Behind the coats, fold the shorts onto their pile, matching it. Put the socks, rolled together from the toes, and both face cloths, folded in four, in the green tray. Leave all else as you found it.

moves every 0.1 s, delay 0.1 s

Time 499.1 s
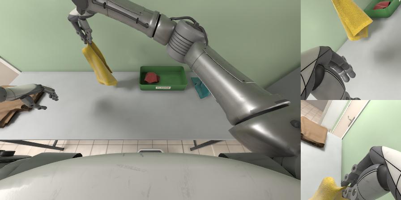C557 R423565380487599504406487532000t517539635i527554636m507557636r489551632e530545336 L373611317500600500463500407042t514478634i524420635m506420635r488420632e366492238 E500557

Rt503523491
Rt503523491
Rt503523491
Rt503523491
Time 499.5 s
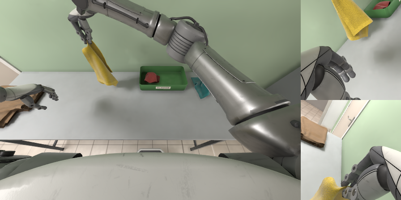C557 R423565380487599504406487532000t517539635i527554636m507557636r489551632e530545336 L373611317500600500463500407042t514478634i524420635m506420635r488420632e366492238 E500557

Rt503523491
Rt503523491
Rt503523491
Rt503523491
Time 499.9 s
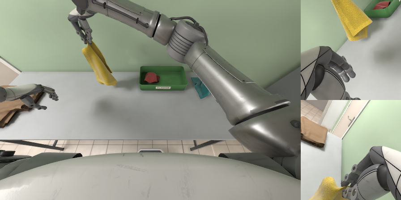C557 R423565380487599504406487532000t517539635i527554636m507557636r489551632e530545336 L373611317500600500463500407042t514478634i524420635m506420635r488420632e366492238 E500557

Rt503523491
Rt503523491
Rt503523491
Rt503523491
